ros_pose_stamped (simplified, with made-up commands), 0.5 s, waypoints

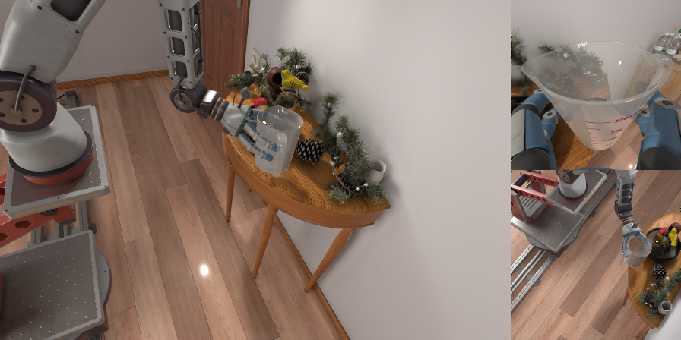R 808 -157 137, 74 -60 -31, -59 -80 14, 114, tips 18 -66 147, 18 65 147, -18 62 148, -18 -60 148. Camera 466 -637 644, 36 57 -74, 90 -42 11
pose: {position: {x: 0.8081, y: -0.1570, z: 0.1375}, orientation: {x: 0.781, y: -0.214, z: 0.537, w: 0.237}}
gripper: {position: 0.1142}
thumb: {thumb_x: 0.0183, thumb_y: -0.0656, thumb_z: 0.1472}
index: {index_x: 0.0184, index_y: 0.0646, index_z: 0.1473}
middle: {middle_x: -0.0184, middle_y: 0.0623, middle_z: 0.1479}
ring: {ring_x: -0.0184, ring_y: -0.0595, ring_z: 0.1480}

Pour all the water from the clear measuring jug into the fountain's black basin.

pose: {position: {x: 0.7797, y: -0.1316, z: 0.1416}, orientation: {x: 0.747, y: -0.261, z: 0.470, w: 0.391}}
gripper: {position: 0.0994}
thumb: {thumb_x: 0.0183, thumb_y: -0.0485, thumb_z: 0.1502}
index: {index_x: 0.0184, index_y: 0.0346, index_z: 0.1502}
middle: {middle_x: -0.0184, middle_y: 0.0369, middle_z: 0.1505}
ring: {ring_x: -0.0184, ring_y: -0.0375, ring_z: 0.1498}
